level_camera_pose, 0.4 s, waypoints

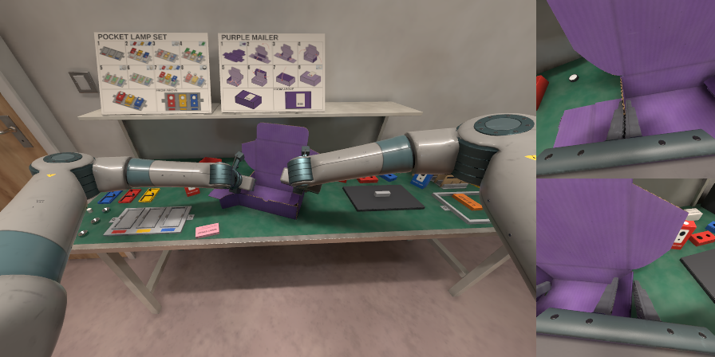R 132 437 572, 17 71 68, 93 11 -34, 34. L -74 473 636, 28 66 70, 93 0 -37, 2. Base. Camera 493, 0 57 82, 100 0 0
R533609393517571568593511466034 L481618409528566570593500463002 B500500500

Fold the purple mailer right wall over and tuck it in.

R535614393528553580594501466018 L481623409527569567593499463000
